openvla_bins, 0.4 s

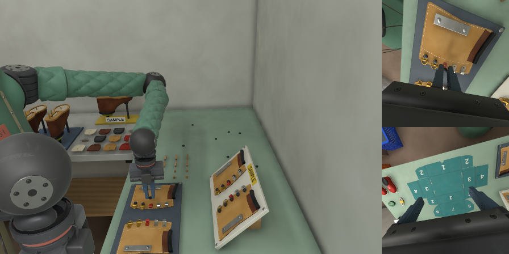R -166 237 412, 4 90 43, 1 -43 90, 110. L -142 234 1035, 5 90 43, 100 -8 5, 10. Base. Camera 707, -4 -90 -43

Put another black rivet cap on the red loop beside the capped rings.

128 128 128 128 128 128 255 128 136 133 128 127 128 1 128 128 128
